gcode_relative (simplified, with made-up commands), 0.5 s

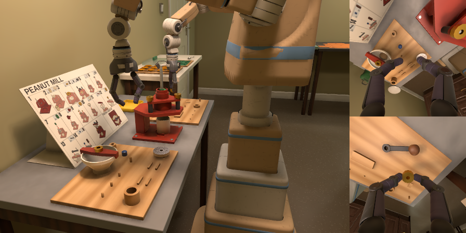R 405 -325 104, 0 1 -100, 49 -87 -1, 20, tips 0 -18 146, 0 19 146. L 432 179 196, -4 3 -100, -71 -70 1, 30, tips 0 28 145, 0 -18 144. Base. Camera 65 969 478, 23 -90 -37, -97 -24 -2

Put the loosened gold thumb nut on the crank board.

T1 G91 G1 X2.2 Y-40.1 Z-55.6 A0.1 B0.0 C-7.6 S5.8
T2 G91 G1 X-17.7 Y-52.5 Z23.1 A-0.7 B-0.7 C-16.4 S38.8
T2 M100 (thumb) 0.0 3.9 1.4
T2 M100 (index) 0.0 -13.6 3.8
